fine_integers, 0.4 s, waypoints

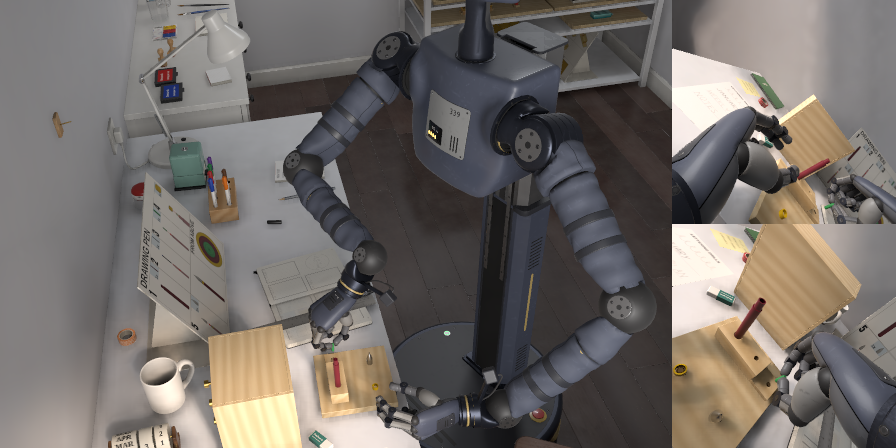R 483 62 64, 6 0 -100, 100 -6 6, 0, tips 18 36 106, 19 54 108, 7 43 70, -10 41 62, -21 40 56. L 478 263 99, 34 -94 0, -94 -34 0, 30, tips 15 -24 124, 24 -69 125, 6 -69 125, -10 -40 66, -22 -39 60. Base. Camera 1016 1018 1268, -40 -67 -62, -83 55 -6
48286,6204,6394,22597,21185,720,0,1768,3608,10609,1905,5375,10810,659,4321,6972,-1001,4125,6157,-2133,4027,5583,47788,26340,9899,14629,-10245,14604,3009,1517,-2417,12441,2351,-6943,12520,603,-6909,12503,-990,-4038,6622,-2157,-3940,5958,0,0,0

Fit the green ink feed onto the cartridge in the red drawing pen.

49858,9305,13991,22591,21184,696,54,1762,3703,10538,1972,5200,10746,653,4314,7043,-1049,4059,6218,-2090,4025,5570,47789,26345,9897,14631,-10244,14603,3042,1529,-2383,12447,2335,-6912,12557,680,-6918,12566,-996,-4063,6606,-2137,-3942,5967,-2,0,2
